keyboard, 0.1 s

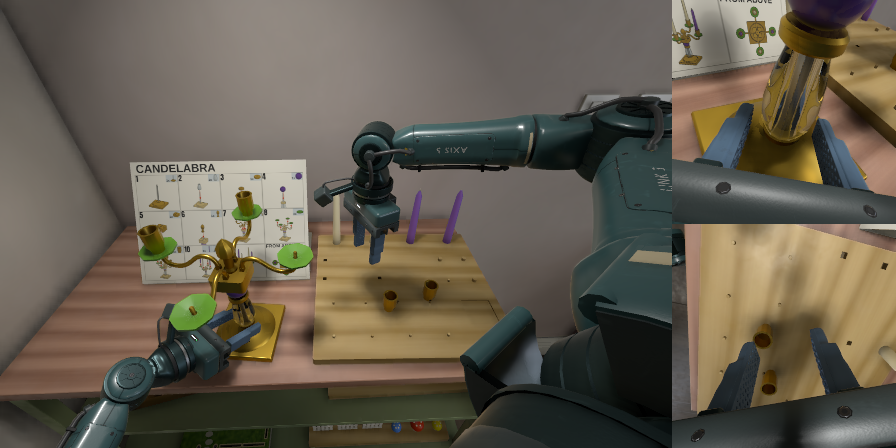R 60 388 431, 0 100 -1, -46 1 89, 47. L -187 522 361, 58 33 75, 79 0 -61, 54. Base. Head -35 37. Camera 566, 0 61 80, 100 0 0

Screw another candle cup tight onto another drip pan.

R> d8 f10 s4 q8 L> x1
